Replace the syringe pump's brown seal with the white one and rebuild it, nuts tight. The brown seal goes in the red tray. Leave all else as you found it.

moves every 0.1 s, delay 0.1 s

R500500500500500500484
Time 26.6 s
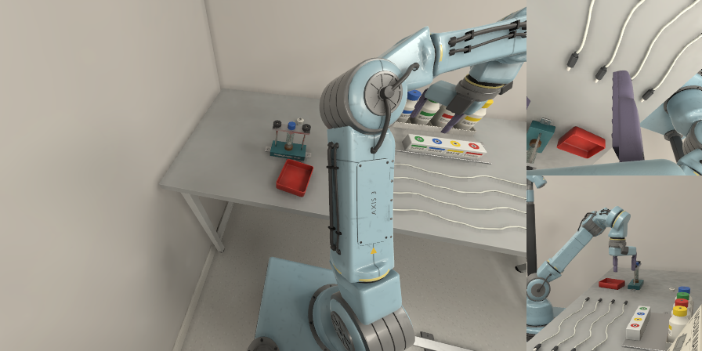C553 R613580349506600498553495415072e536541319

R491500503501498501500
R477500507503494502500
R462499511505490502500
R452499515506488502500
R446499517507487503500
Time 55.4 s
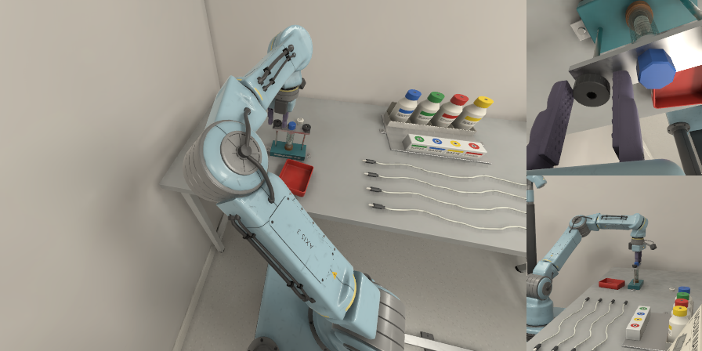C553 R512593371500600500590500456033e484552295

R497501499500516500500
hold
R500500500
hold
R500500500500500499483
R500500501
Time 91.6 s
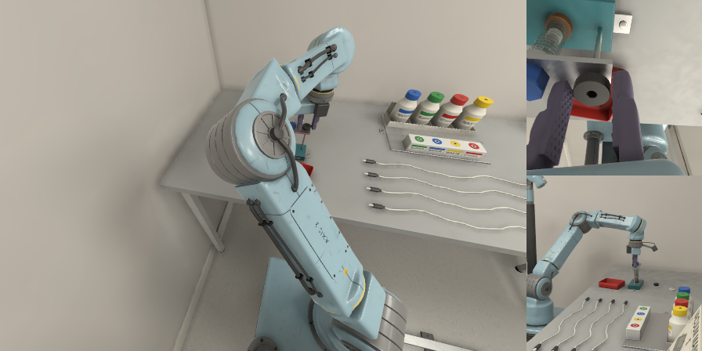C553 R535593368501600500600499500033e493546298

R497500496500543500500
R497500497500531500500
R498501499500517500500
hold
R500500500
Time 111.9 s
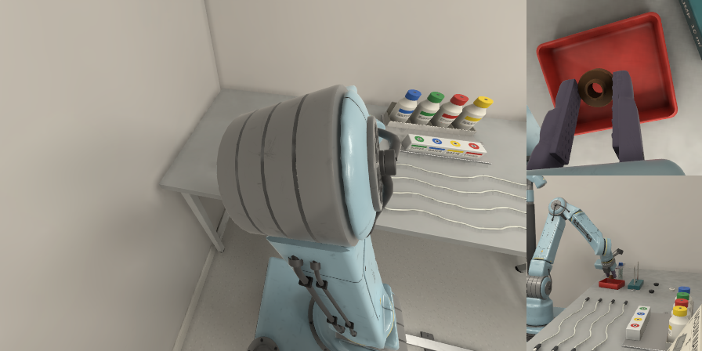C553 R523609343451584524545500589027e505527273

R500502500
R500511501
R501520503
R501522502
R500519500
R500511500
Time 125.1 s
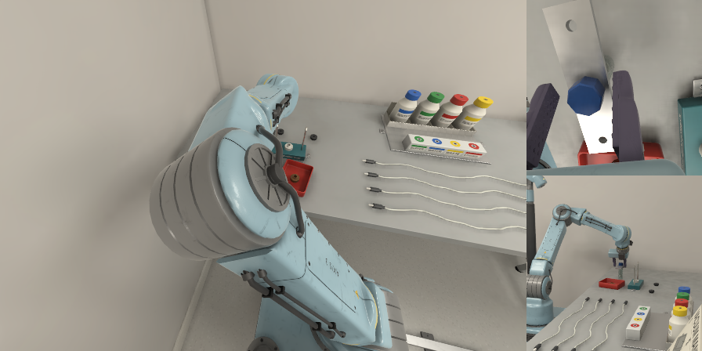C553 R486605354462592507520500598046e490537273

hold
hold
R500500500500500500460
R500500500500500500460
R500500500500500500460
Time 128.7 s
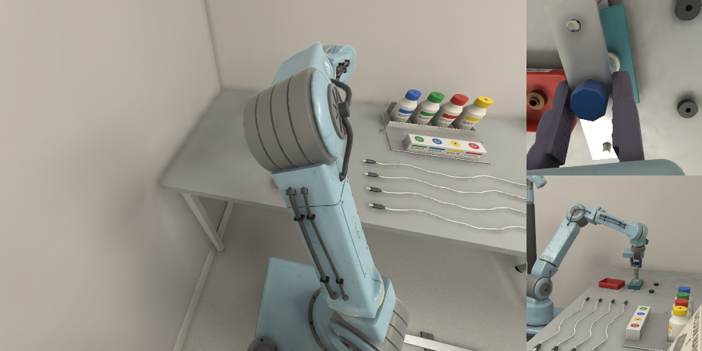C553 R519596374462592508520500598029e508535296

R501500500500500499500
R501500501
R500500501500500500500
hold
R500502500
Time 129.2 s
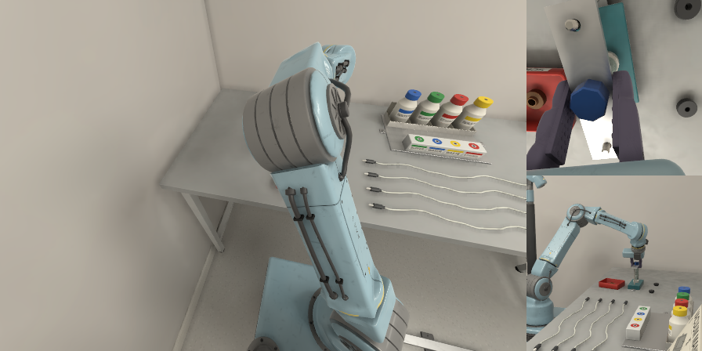C553 R520597374463592508520500598029e508535296

R500504500
hold
hold
hold
R500500500500500500515
hold
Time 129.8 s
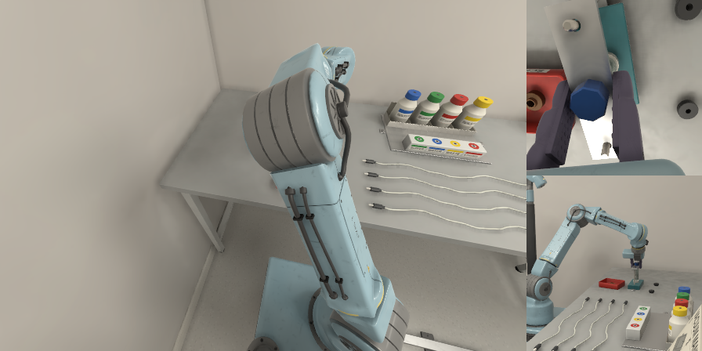C553 R520597374463592508520499598029e507535296

hold
hold
hold
hold
R501485503
R501469506501498500500
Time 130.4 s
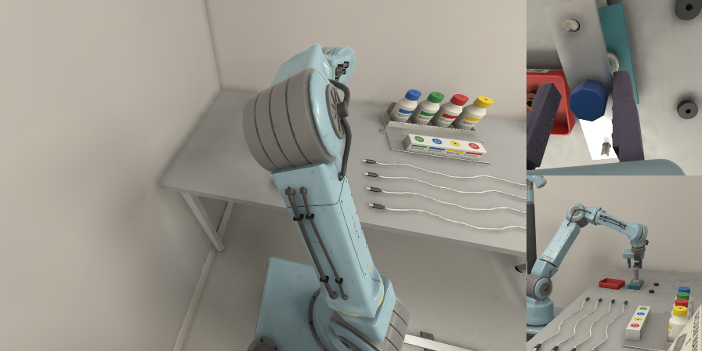C553 R520597374463592508520500598044e507535296

R500462507504488497500
R498466506508476495496
R497481507512465493500e513495500
R497498508514458491500e508499504
R495509510514454490500e507500506
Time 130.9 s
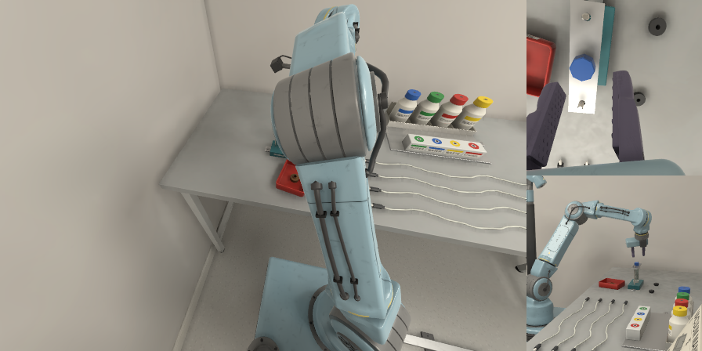C553 R519582378466594507487488598040e515531296

R497511509513454491500e508500507
R496512508511453491500e507501508
R496513508510453491500e505503508
R496513509509453492500e505504509
R496513509509452492500e505504510
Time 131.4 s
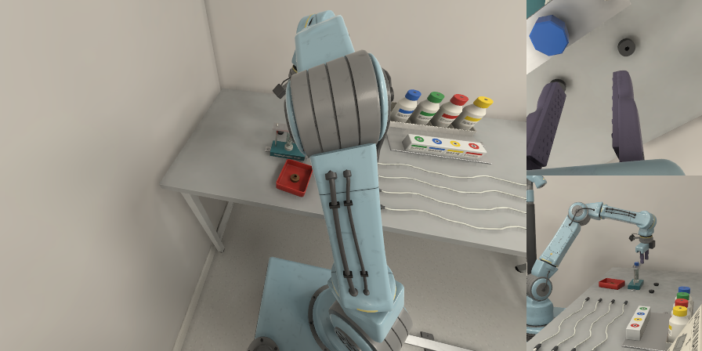C553 R517588382478597504414479547040e519532299

R497512509508452492500e504504509
R497512508506452492500e503505510
R496512509505452493500e503506511
R496513508504452493500
R497514508503452493500
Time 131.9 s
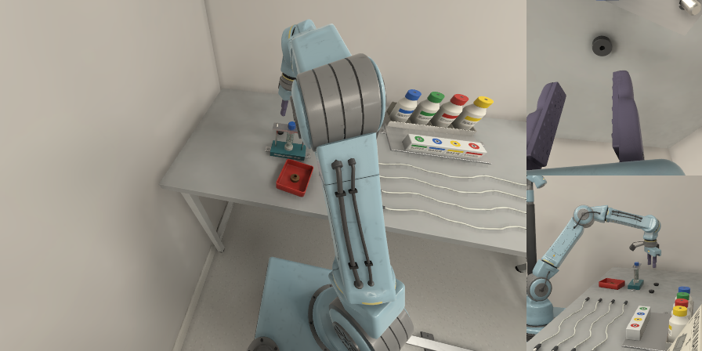C553 R515595388490600501414492450040e521534305

R497517508502453494500
R497526508501457495500
R497534506500465496500
R498532504500479497500
R499524501500491499500
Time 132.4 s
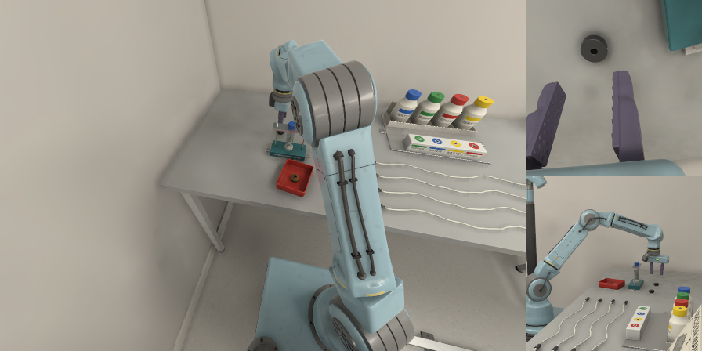C553 R513609391500600499473499404040e523539312

R500513500e495503502
hold
hold
hold
R501510501
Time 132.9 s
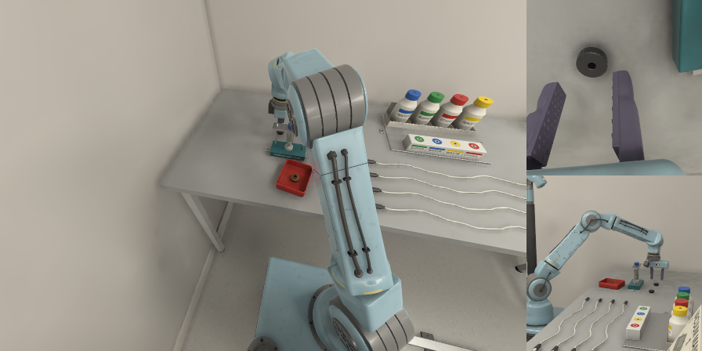C553 R513614392500600499477499403040e521541314

R501520502
R501520503
R501513503
R501507502
hold
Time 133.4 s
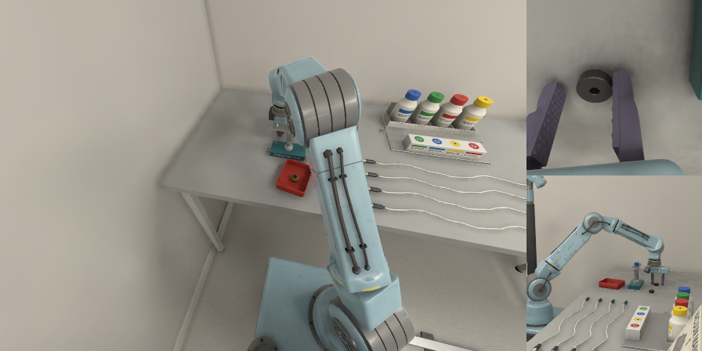C553 R514621393500600499477499403040e521543316

hold
R500500500500500499460
R500500500
R500500500500500500500
hold
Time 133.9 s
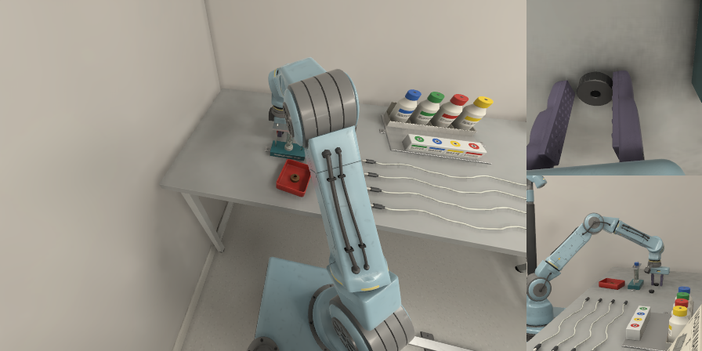C553 R514622393501600499477499403027e520543317

hold
hold
hold
hold
R500484500500499500500
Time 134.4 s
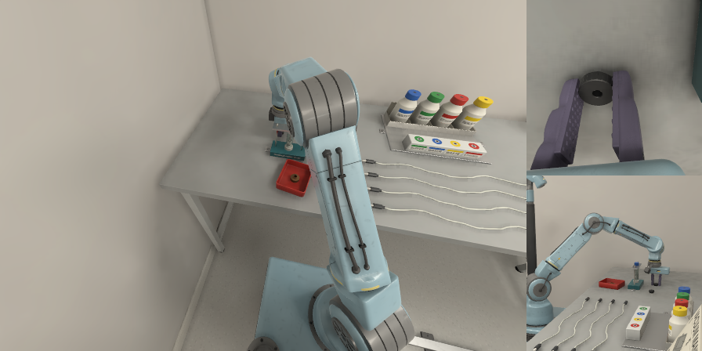C553 R514622393501600499477499403024e520543317

R499466498500497500500
R499454494500490500500
R499450490500481500500
R499455482500467500500
R498463475500454500500e513479476
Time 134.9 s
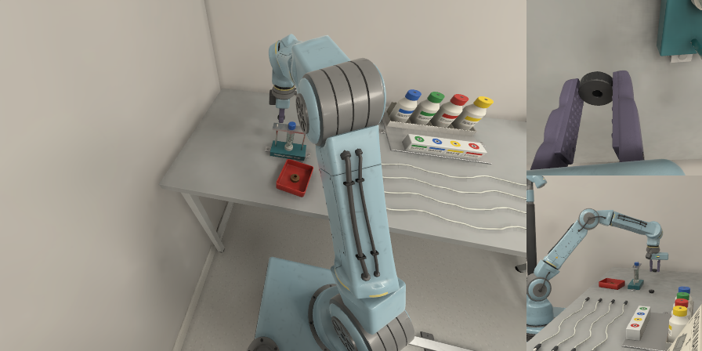C553 R513601390501600500499500400024e524537311

R497470472499448500500
R497475472499447500500
R497482474500448500500
R497489475500453500500
R498502483500468500500
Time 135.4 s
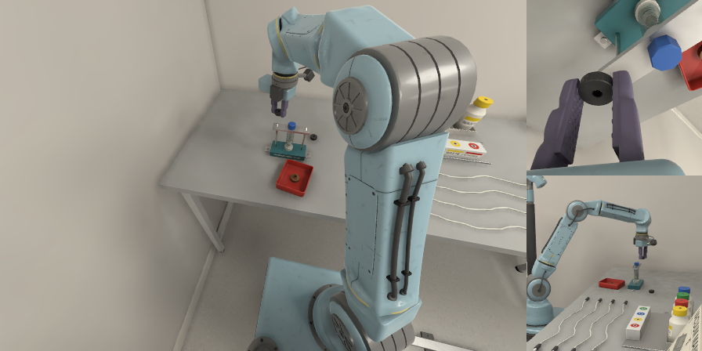C553 R512587375501600500581499442024e532527298

R499512492499483500500
R499511497499493500500
R500504499
hold
hold
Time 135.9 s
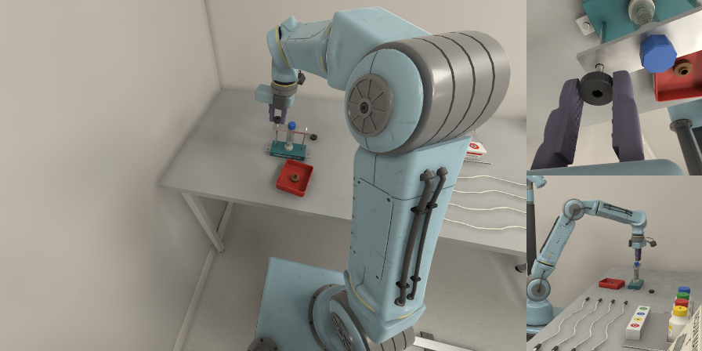C553 R512591371501600500593499463024e535525294

R500503500
R500506500
R500508501
R500507500
R500504500
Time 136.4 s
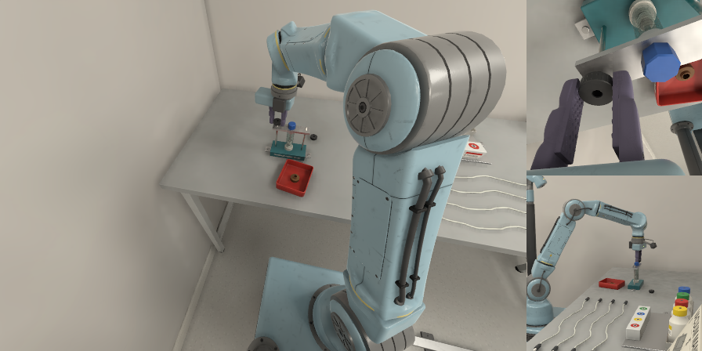C553 R512593372501600500593499462024e534525295

hold
hold
R499501499500512500500
R499501498500525500500
R498501497500536500500e491500495
R497501497500545500500
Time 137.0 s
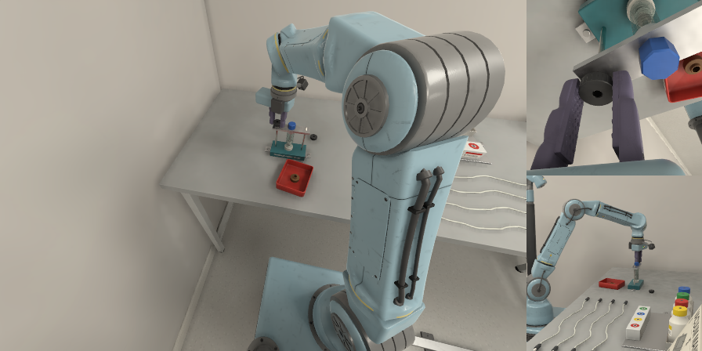C553 R511594371501600500584499446024e534525294

R495501497500551500500
R495501498500552500500
R494501500500552500500
R494501501501553500500
R494501502501553500500e486502498
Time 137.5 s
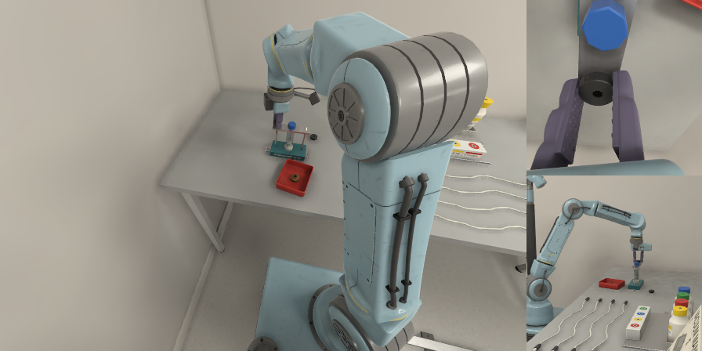C553 R509593370501600499508499400024e529525293

R495501503500553500500e484504500
R495501504500553500500
R496501505500554499500
R497501506500555499500
R498501507500555500500
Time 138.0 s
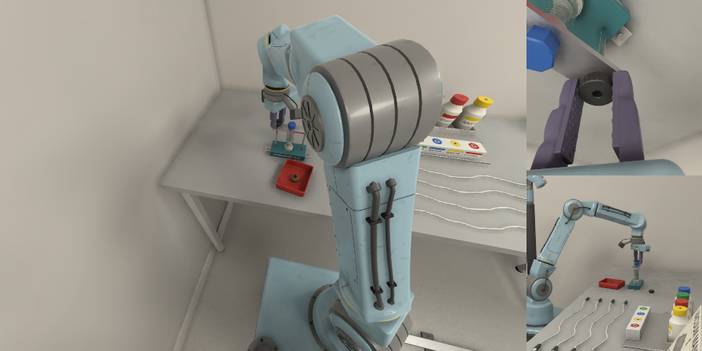C553 R506593371501600499420500440024e521527292

R499501507500555500500e482508503
R500501507500555499500e480509502
R502500507500555499500e482509503
R503500507500556499500e482509503
R504500506500555499500e482510503
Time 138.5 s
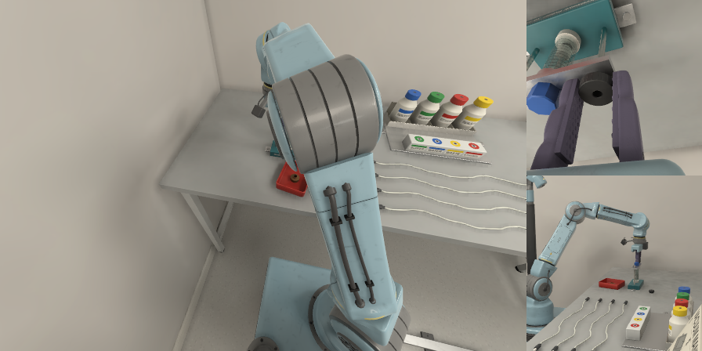C553 R506593373500600499404501529024e513531294

R505500505500555499500e481511502
R506500504500555499500e480512502
R506500503500555499500e479513502
R507500501500555499500e479514502
R507500500500555500500e479515502
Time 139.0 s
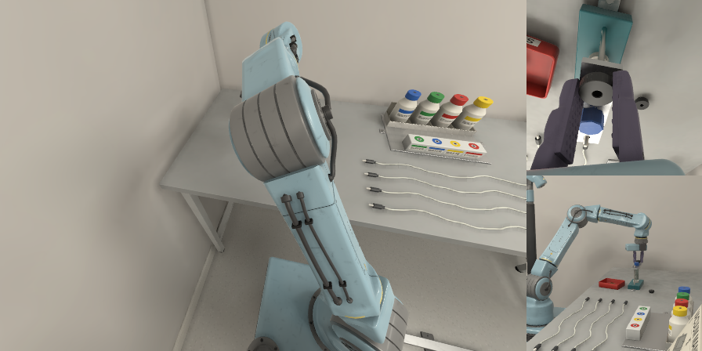C553 R508594375500600499487501599024e502537295

R506500499500555500500
R506500497500556499500
R505500496500555499500
R504500496500555499500
R503500495500555500500e476527506
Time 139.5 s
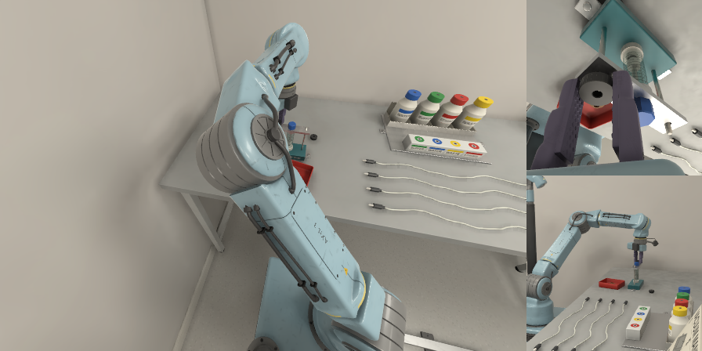C553 R511593374500600500579500561024e491546296

R502500495500555500500
R500500495500548499500
R500500496500537499500
R500500498500524500500
R500500499
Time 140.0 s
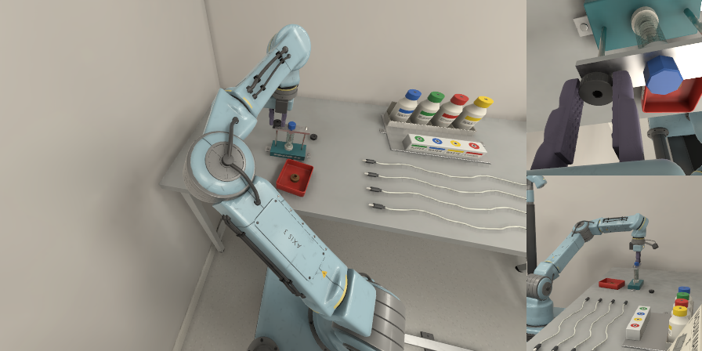C553 R511593372500600500597500474024e480559299

R500500500500502499500
hold
hold
R500500500500500500510
R500500500500500500506
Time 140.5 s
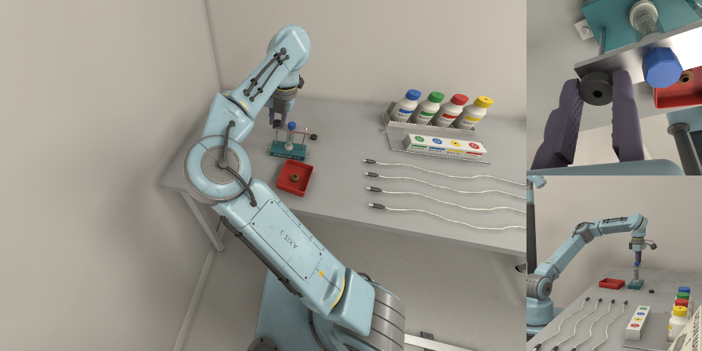C553 R511593371500600500594500465024e479560299

hold
hold
hold
hold
hold
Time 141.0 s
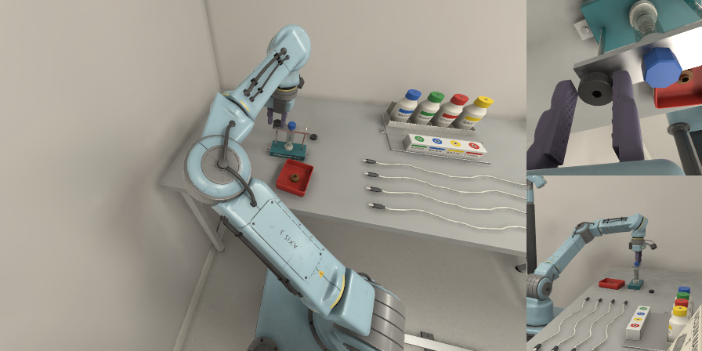C553 R511593371500600500594500465030e479560299

hold
R501500500500497500503
R503500500500493500500
R503499502500483500500
R502499504500471500500
R501500505500459500500
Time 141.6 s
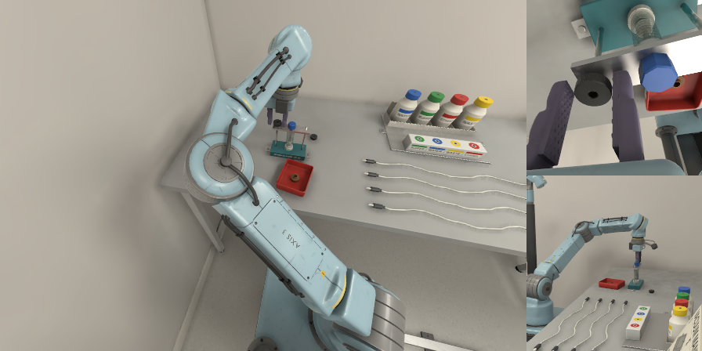C553 R512593372500600500597500478033e481558299

R499500506500450500500
R497500507500445500500
R496500507500443500500
R495500506500443500500e523480499
R494499505500443500500e522483499
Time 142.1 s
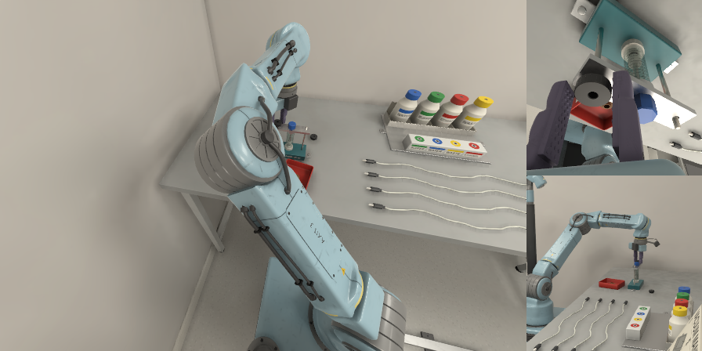C553 R512593375500600500576500565033e492545296

R493499503500444500500e522484499
R492500501499444501500e521485499
R492500499499443500500
R493500498500443500500
R493499496500443500500
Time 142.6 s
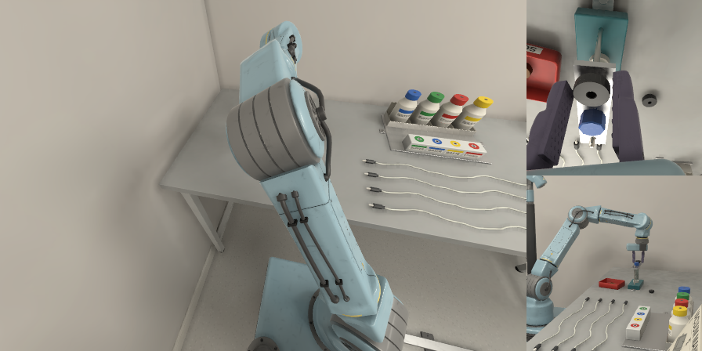C553 R508594376500600499478501597033e504537296

R494500495500443500500
R495500494500443500500e516491496
R497500493500443500500e515492496
R498500492500444500500e516491496
R500500492500444500500e517491496
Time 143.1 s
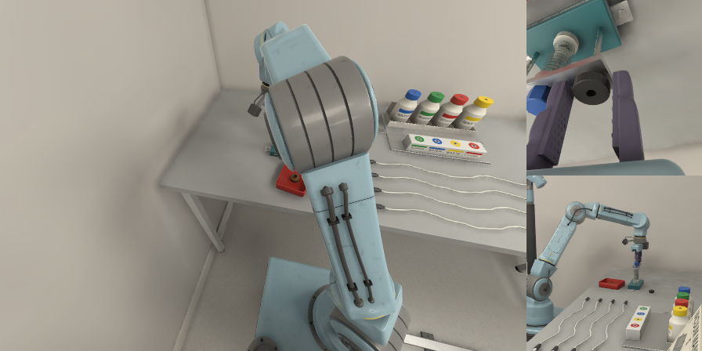C553 R505593374501600499403501526033e514531294

R502500493500444500500e516492497
R503500494500445500500e515493497
R504500494500445500500
R505500495500446500500
R507500496499447500500
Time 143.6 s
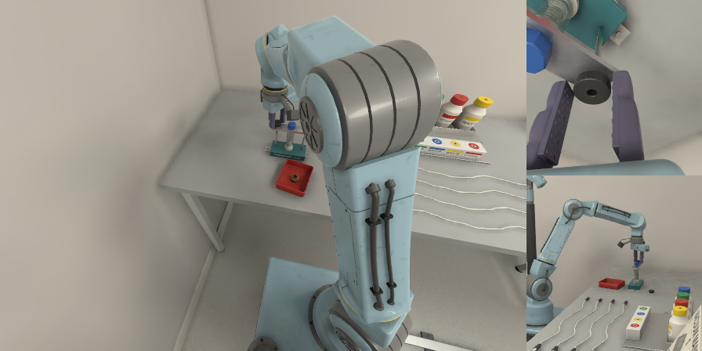C553 R506594370501600500423500436033e523526292

R507499498500447500500
R507500499500448500500
R507500500500450500500
R507500501500450500500e508499501
R506500503500450501500e507500503
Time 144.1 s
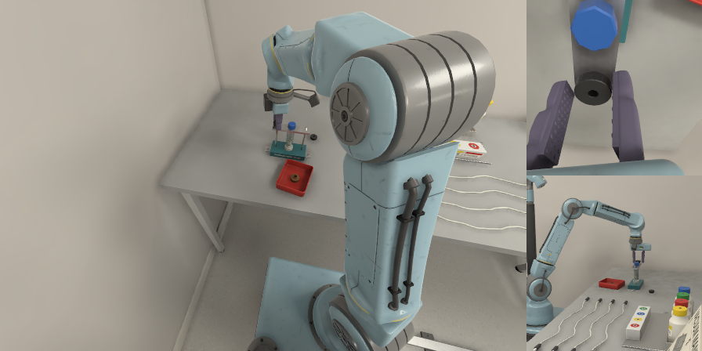C553 R510594369501600500521499402033e530525292

R505500504500450500500e508501505
R504500505500455500500e507501506
R501500505500462500500
R500500504500474500500
R500500502500488500500
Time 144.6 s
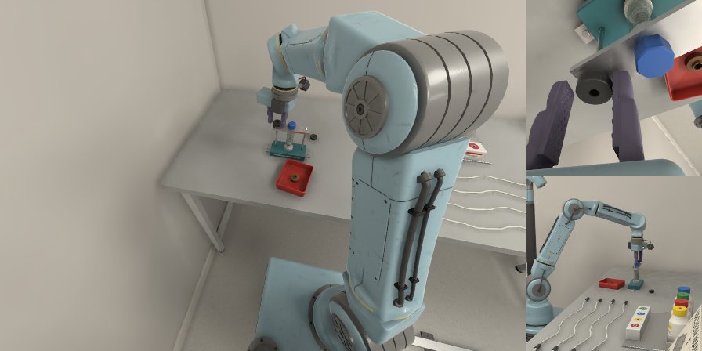C553 R512593371501600500588500453033e534525294

hold
hold
R500500500499501500483
hold
R499500500500500500500
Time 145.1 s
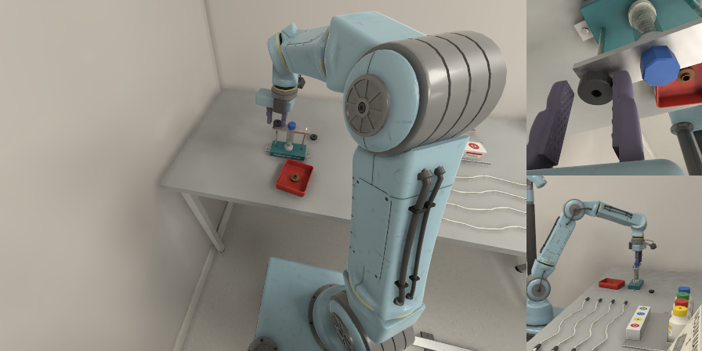C553 R512593371501600500593499462033e534525295

R499500500500502500500
R499500498500511500500
R498500497500523500500
R497500496500536500500
R496500496500546500500
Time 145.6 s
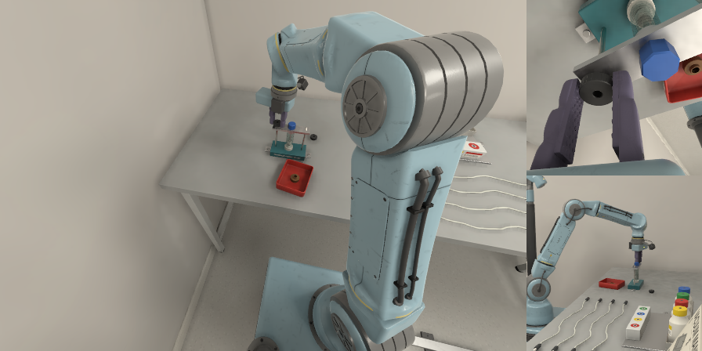C553 R512594371501600499585499447024e533525294

R495500497500550500500
R494500497500550500500e488500495
R494500499501551500500
R494500500500552500500
R494500501500553500500
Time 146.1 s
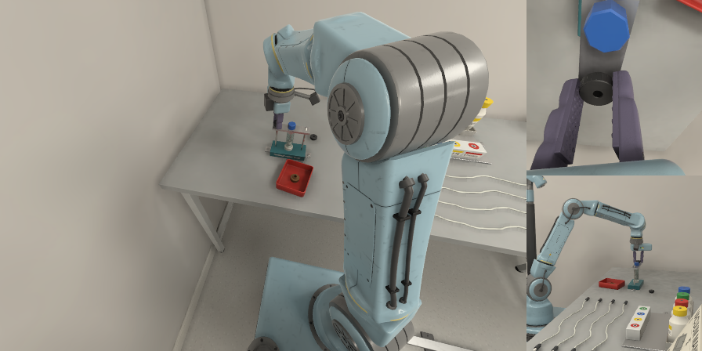C553 R509594370501600499510499400024e529525292

R494500502501552500500
R494500503500553500500e485505500
R495500505500555500500e483506501
R496500506500556499500e483506502
R497500506500555499500e484506503
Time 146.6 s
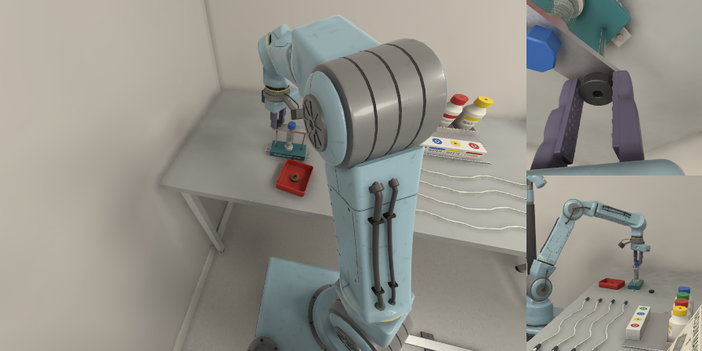C553 R507593370500600499421500438024e522527292

R498500507500555500500e484507503
R500500507501556500500e483508503
R501500507501556499500e483509503
R502500507500555499500e483509503
R504500506500555500500e482510503
